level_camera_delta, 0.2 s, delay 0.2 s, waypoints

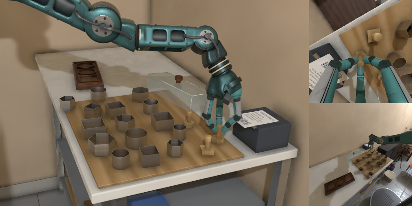R 192 483 943, 0 100 0, -83 0 56, 13, tips 0 -15 152, 13 8 152, -13 8 152. Camera 541, 1 40 91, 100 -2 0

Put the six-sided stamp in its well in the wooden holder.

R500472500500500500487t500504498i495497497m506497497
